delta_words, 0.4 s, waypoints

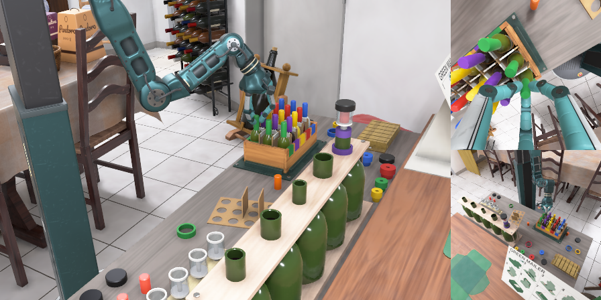R 71 596 1416, 0 100 1, -100 0 8, 12, tips 0 -15 151, 12 7 152, -12 7 152. Base. Camera 751, -2 44 90, 100 4 0

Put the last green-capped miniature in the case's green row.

R right 1 down 5 tipaway 0 open 3t500499500i501501500m499501500 B500500500
